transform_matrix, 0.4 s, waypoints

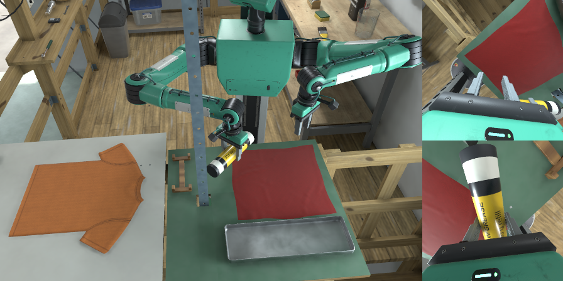R 543 -63 996, -1 -1 -100, -53 -85 1, 54. L 485 190 1095, 1 0 -100, 79 -62 1, 44. Base. Camera 1506 6 1984, -72 -11 -69, -12 99 -3
right matrix: 0.850 -0.527 -0.005 0.543 -0.527 -0.850 -0.011 -0.063 0.001 0.012 -1.000 0.996; gripper: 0.054
left matrix: 0.617 0.787 0.005 0.485 0.787 -0.617 -0.003 0.190 0.001 0.006 -1.000 1.095; gripper: 0.044
base: 0.000 0.000 0.000

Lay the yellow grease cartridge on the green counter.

right matrix: 0.526 -0.851 -0.006 0.580 -0.851 -0.526 -0.005 0.066 0.001 0.008 -1.000 0.993; gripper: 0.044
left matrix: 0.211 0.977 0.008 0.438 0.977 -0.211 -0.004 0.272 -0.003 0.008 -1.000 1.034
